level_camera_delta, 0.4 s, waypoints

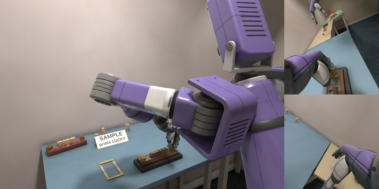R 457 377 1091, 0 100 0, -49 0 87, 96, tips 15 -12 123, 21 106 124, 4 106 125, -13 107 122. L 143 508 863, 0 100 0, -63 0 -78, 17, tips 14 -28 124, 24 -62 126, 6 -60 125, -10 -41 59. Base. Camera 561, 0 27 96, 100 1 0

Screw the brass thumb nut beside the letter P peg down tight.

R500500500500500500500 L501500499499517500485t501490497i499508497m500506498r500499497 B500500500
